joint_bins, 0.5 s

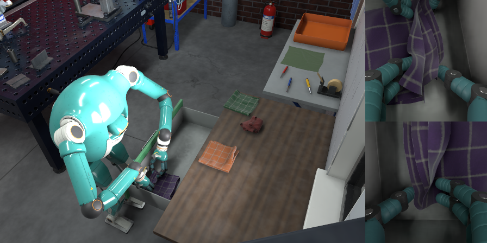R joints 64 51 -79 122 42 -70 87, 312 -95 605, 4 16 -99, 100 5 5, 26, tips 0 -22 146, 12 21 146, -12 21 147. L joints 40 42 -52 115 52 -58 50, 316 20 611, -2 -56 -83, -98 17 -10, 26, tips 0 22 145, 12 -21 147, -12 -21 147. Torso joints 396. Base. Camera 958 -872 2078, -32 64 -70, 91 42 -4

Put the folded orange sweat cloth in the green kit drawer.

138 134 131 144 136 119 135 55 128 128 128 128 128 128 128 128 128 132 133 134 145 129 116 139 55 128 128 128 128 128 128 128 128 128 127 128 128 128
